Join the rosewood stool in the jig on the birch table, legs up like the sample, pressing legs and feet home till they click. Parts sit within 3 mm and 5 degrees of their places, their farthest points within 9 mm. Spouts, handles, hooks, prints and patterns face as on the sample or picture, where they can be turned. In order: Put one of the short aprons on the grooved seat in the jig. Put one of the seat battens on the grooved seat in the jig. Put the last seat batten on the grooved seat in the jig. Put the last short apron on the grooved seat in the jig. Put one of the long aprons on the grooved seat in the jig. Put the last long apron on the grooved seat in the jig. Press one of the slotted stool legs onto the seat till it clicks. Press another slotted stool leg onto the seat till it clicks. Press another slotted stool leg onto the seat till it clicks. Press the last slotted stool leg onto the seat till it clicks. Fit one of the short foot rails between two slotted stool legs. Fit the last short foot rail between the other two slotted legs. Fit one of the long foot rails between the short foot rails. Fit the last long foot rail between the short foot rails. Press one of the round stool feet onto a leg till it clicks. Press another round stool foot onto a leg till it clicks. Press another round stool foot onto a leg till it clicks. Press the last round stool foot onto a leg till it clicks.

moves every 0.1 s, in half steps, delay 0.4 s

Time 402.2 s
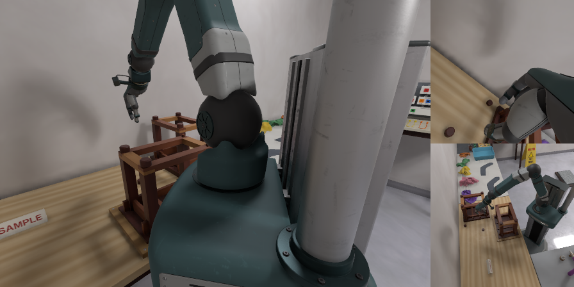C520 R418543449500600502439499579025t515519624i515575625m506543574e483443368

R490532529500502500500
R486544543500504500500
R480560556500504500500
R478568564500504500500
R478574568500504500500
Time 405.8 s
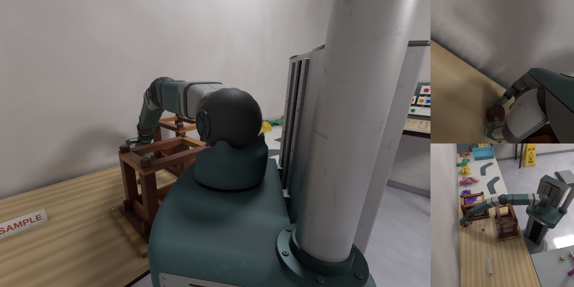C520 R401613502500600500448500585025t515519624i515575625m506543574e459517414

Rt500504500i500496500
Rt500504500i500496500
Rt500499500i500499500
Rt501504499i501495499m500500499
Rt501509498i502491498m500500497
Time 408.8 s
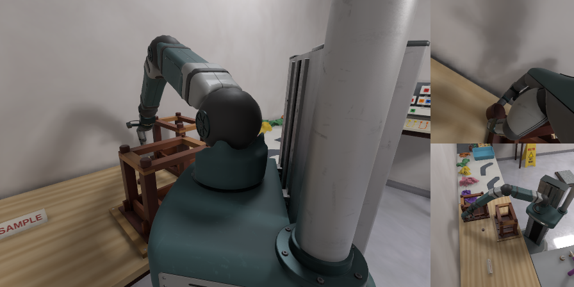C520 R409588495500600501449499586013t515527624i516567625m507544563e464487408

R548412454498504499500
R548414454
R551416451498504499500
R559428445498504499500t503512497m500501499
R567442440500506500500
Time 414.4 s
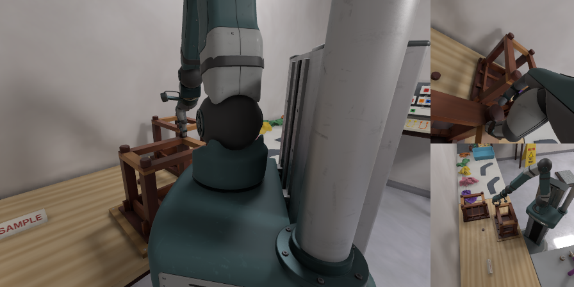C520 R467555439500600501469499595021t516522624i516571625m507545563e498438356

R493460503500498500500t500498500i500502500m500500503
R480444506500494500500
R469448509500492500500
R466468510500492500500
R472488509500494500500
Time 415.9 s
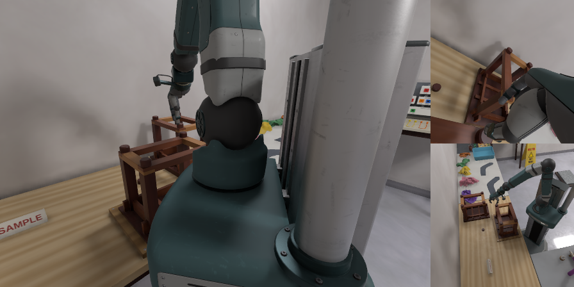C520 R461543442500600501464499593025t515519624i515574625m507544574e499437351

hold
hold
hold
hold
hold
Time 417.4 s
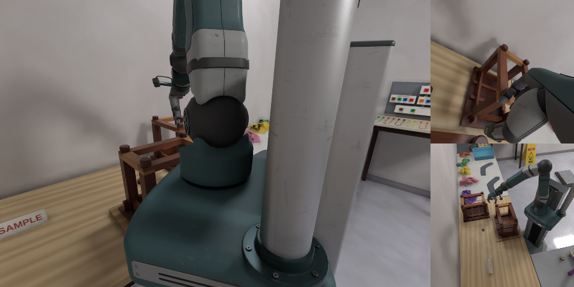C520 R459545447500600501468499595025t515519624i515574625m507544574e493437355

R429584509500486500500
R430584507499488502500
R429586506499488502500
R429586506500488500500
R429586506502488501500
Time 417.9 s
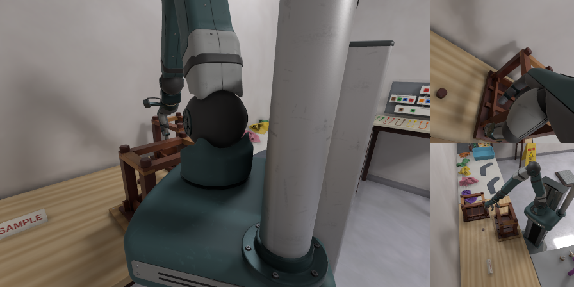C520 R446563449500600501458499591025t515519624i515574625m507544574e484442373

R430586507502488501500
R433584506500490500500
R443580505500492500500
R457570505502494501500
R476550502502496501500
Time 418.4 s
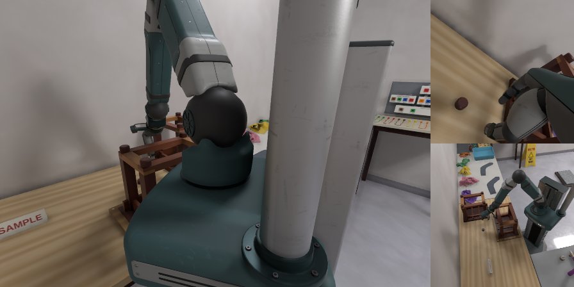C520 R428585451500600500448500586025t515519624i515574625m507544574e469456391

R491532499
R498514499
R498504499
hold
hold
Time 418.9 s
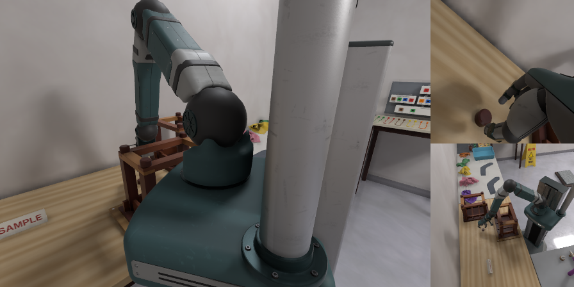C520 R416604453500600500442500582025t515519624i515574625m507544574e457472400

R500506500
R502514501
R502524501
R500530500
R500528500
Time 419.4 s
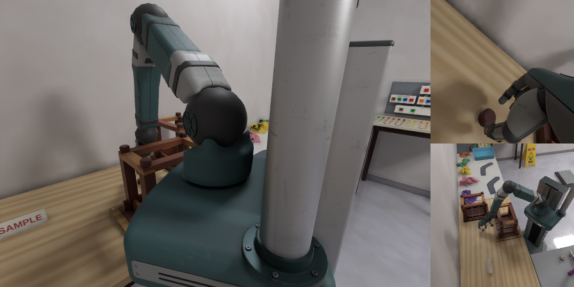C520 R415606452500600500442500582025t515519624i515574625m507544574e456473401

R500520500
hold
hold
hold
Rt500505500i500496500
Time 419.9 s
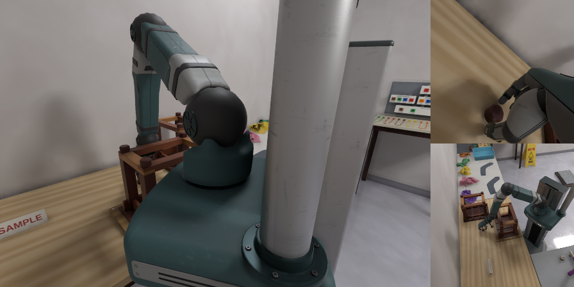C520 R416612453500600500442500582025t515519624i515574625m507544574e455478404

hold
Rt500505500i500496500
Rt500504500i500496500
Rt500504500i500496500
Rt500501500i500498500
Rt500504499i500496499
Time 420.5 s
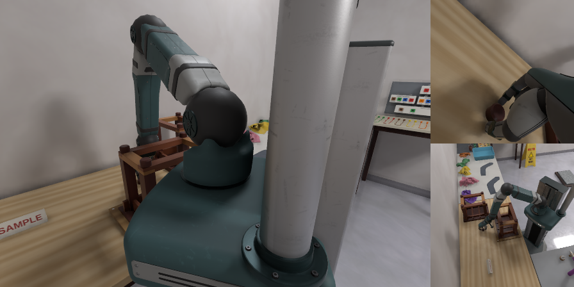C520 R416613453500600500442500582019t515523624i516571625m507544574e454479404

Rt500509498i501491498m500500497
Rt501513497i502488497
Ri501489497m500500497
Rt501512497i501488497m500500497
Rm500500497
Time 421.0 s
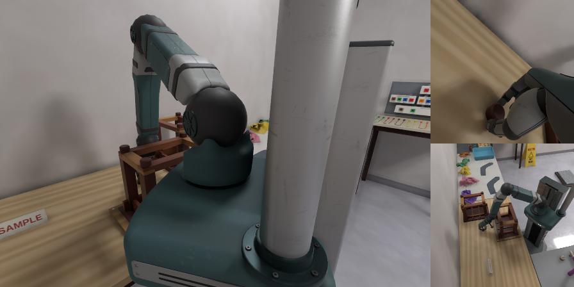C520 R416613453500600500442500582015t515526624i515568625m507544574e454479404

Rm500500497
Rm500500497
hold
R500496500m500500497
R500488500
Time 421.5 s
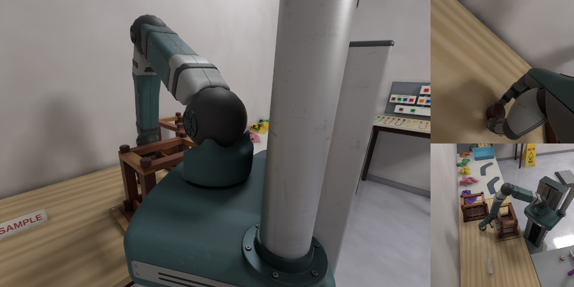C520 R416613453500600500442500582012t515528624i515566625m507544568e454479404

R503474499
R506456501500502500500m500501498
R512438503500504500500
R522426506500504500500
R530418509500506500500
R533418511500508500500
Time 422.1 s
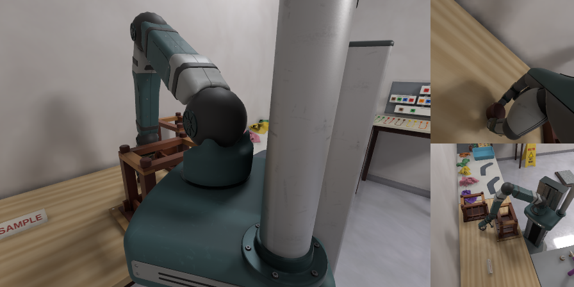C520 R416610452500600500442500582012t515528624i515567625m507544564e455477403

R536418510498508499500
R538420511498508499500
R538420511500508500500
R538420511500508500500
R538420511498508499500
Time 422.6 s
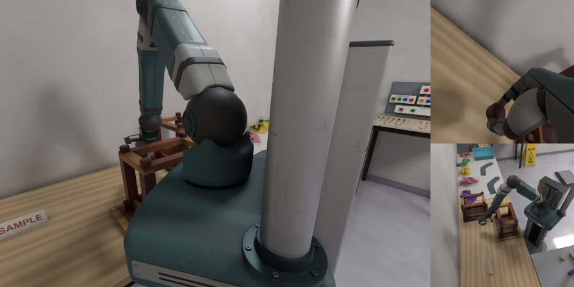C520 R421592454499600501446499584013t515528624i515567625m507545563e464462395

R539420512498508499500
R539420512500508500500
R538420511500508500500
R535426512500508500500
R532436510500506500500
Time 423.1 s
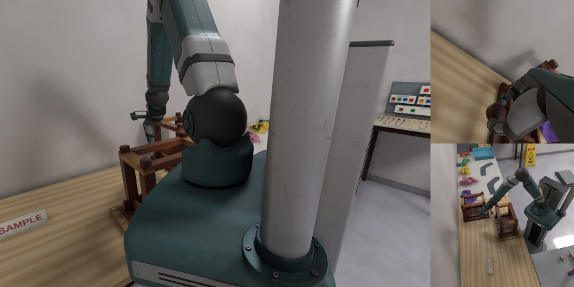C520 R431571457500600500452500588013t515528624i515566625m507545563e475450384

R525450508498504499500
R517466506498502499500
R509482505500502500500
hold
hold
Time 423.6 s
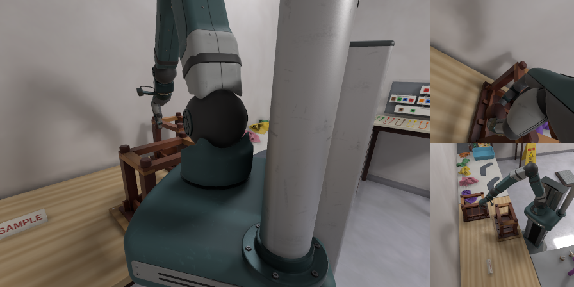C520 R440551459499600500459500591013t515528624i515566625m507545563e483442373

R502500501
hold
hold
hold
B495500505
B486500513
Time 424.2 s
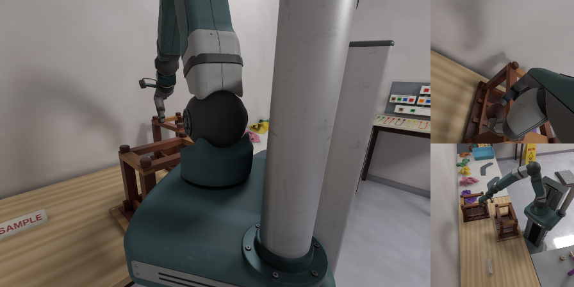C520 R442547460500600500460500592013t515528624i515566625m507545563e485441370

B474499525
R504498498 B464499538
B455498547
R499500497 B447497553
B440496560
B435496564
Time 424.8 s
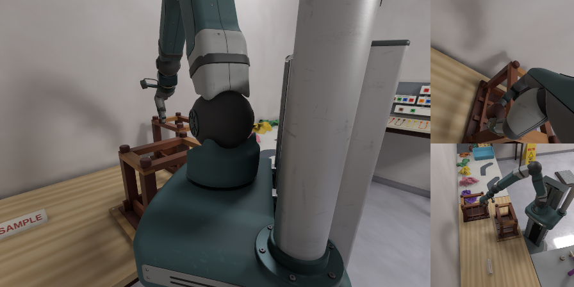C520 R444547457500600500458500591013t515528624i515566625m507545563e489441368

B431495566
B428495568
R500500500 B428495568
B430495566
B432495564
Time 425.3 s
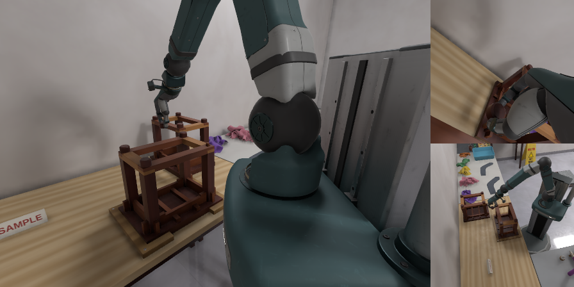C520 R450547437500600500441500581013t515528624i515566625m507545563e512441359

B437496558
B443496551
B451497545
B459498536
R497500501 B469498526
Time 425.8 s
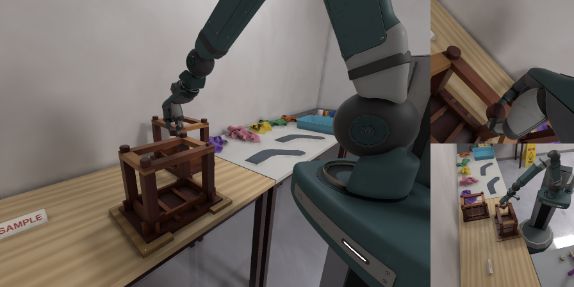C520 R465547414500600500423500564013t515528624i515566625m507545563e543441353

B480499518
R499502502 B491499508
R497502501
hold
hold
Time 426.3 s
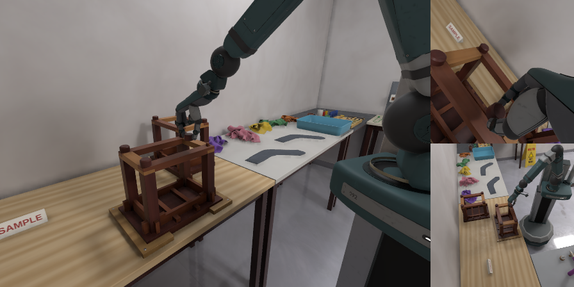C520 R478547402500600500414500552013t515528624i515566625m507545563e565441354

hold
hold
hold
hold
R500500500
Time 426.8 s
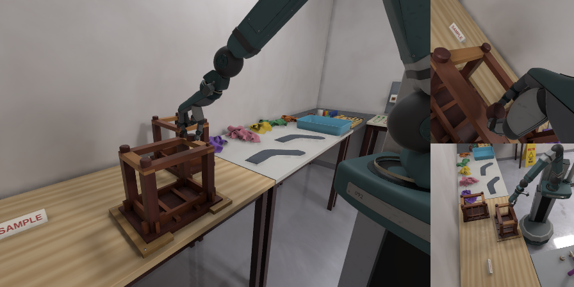C520 R479547402500600500414500551013t515528624i515566625m507545563e567441354

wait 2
R508500507500502500500 B500500500
R516502516500504500500
R529504529500508500500
R541506541500512500500
R547510549500516500500
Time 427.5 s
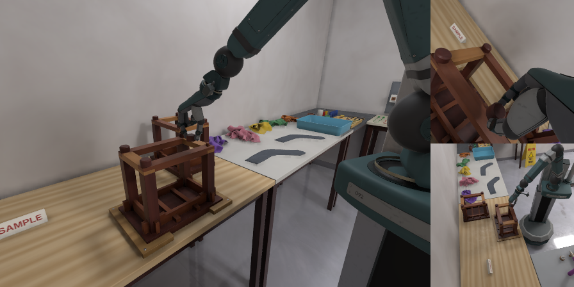C520 R479547401500600500414500551013t515528624i515566625m507545563e567441354

R547514547500514500500
R531518533501510498500
R517518518
R508512507
hold
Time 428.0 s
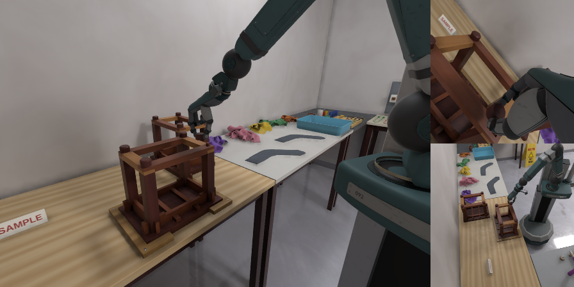C520 R487548409500600500418500558013t515528624i515566625m507545563e569441356

hold
hold
R499502502
R499504502t500512497
R501506503
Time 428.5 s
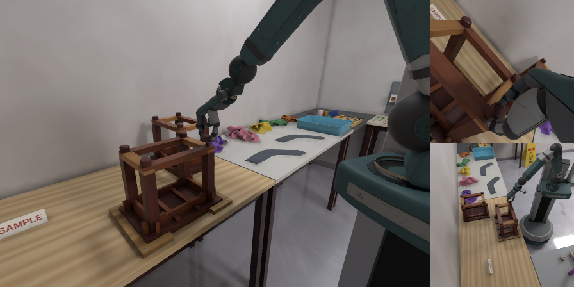C520 R491551414500600500421500561013t515528624i515566625m507545563e569441358

R501508503
R500510500
R500512500
R500512500
R500512500
R501512498
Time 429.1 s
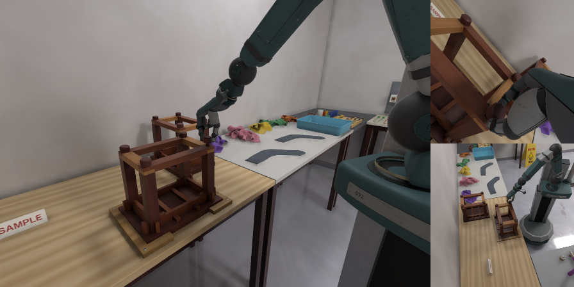C520 R491553414500600500421500561013t515528624i515567625m507545563e568442358

R501510498
R501508498
R502508501
R502508501
hold
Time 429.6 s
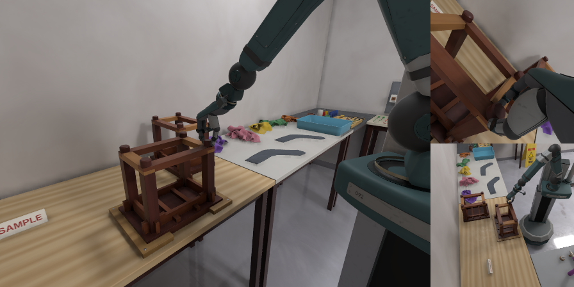C520 R491556414500600500421500561012t515528624i515566625m507545563e566442360

hold
R500504500
R500498500
R500496500
R502492501
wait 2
R500494500
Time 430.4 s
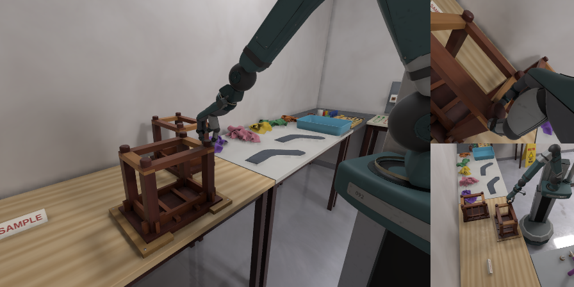C520 R491556414500600500421500561012t515528624i515566625m507545563e566442360

hold
Rt501509498i501491498
Rt500503499i500497499
Rt500499500i500501500
Rt500497500i500503500
Rt500496500i500505500
R500500500t500494500i500506500m500499505
Ri500504500m500499506
Rt501497500i500501500m500500506
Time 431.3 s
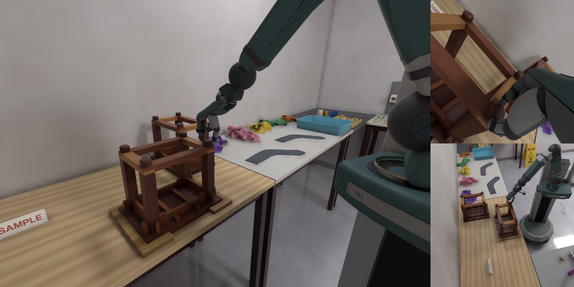C520 R491555414500600500421500561015t515526624i515567625m507545563e567442359

Rm499500506
R500492500m499499505
R500480500t500494500i500506500m500499504
R500462500t500489500i500511500m500500502
R501444498
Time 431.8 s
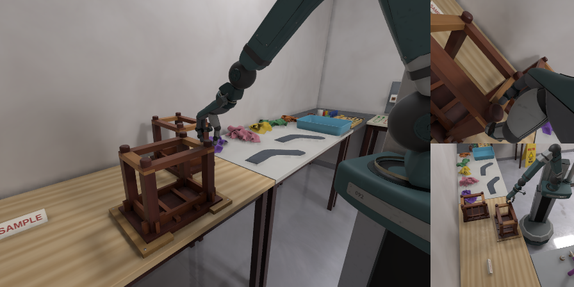C520 R491555414500600500421500561024t515520624i515574625m507544568e567442359

R500424500m500500501
R500412500
R500418500
R500432500
R500452500
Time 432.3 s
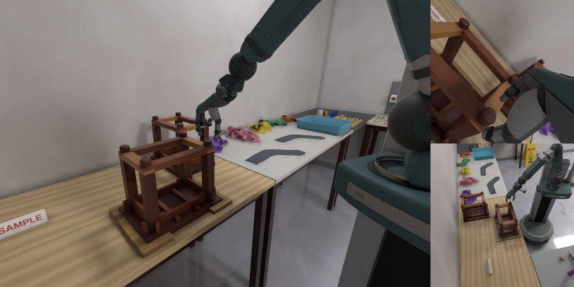C520 R491548414500600500421500561036t515512624i515582625m506544574e571440356

R500470500
R500486500
hold
hold
hold
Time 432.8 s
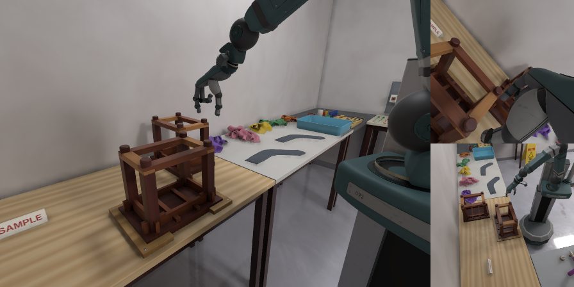C520 R491529414500600500421500561039t515509624i515584625m506543574e578438350

hold
hold
hold
hold
hold
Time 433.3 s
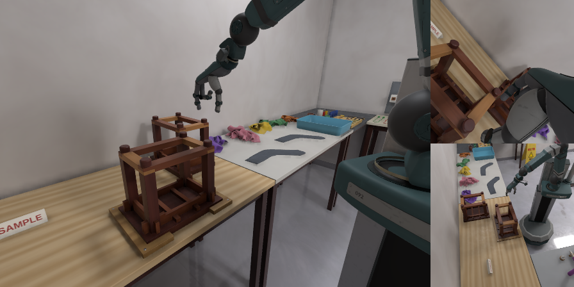C520 R491527414500600500421500561039t515509624i515584625m506543574e579438350

hold
hold
hold
hold
hold
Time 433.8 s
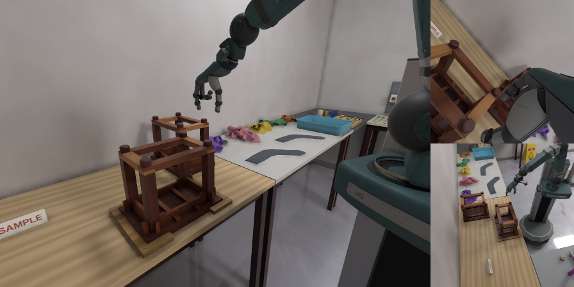C520 R491527414500600500421500561039t515509624i515584625m506543574e579438350

done
